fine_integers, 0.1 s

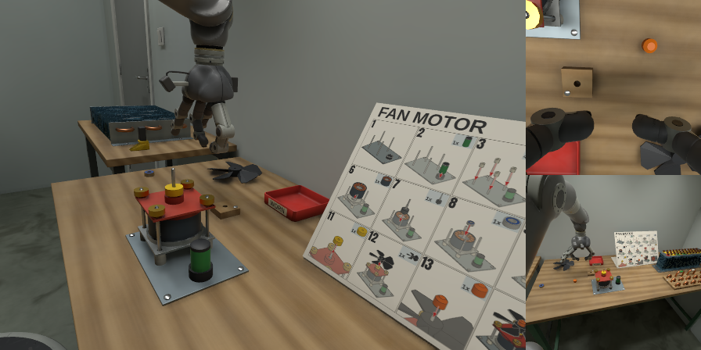R 590 -302 939, 1 3 -100, 13 99 4, 33, tips 0 -29 158, 30 125 157, 0 27 160, -30 124 158. Camera 223 -852 1111, 66 67 -33, 73 -69 5
58986,-30153,93946,2057,31254,559,3290,0,-2925,15768,3034,12451,15652,0,2695,16015,-3034,12356,15804

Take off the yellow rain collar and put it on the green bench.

55084,-33157,95333,2084,31328,571,3348,0,-2949,15768,3034,12436,15636,0,2732,16065,-3034,12456,15704
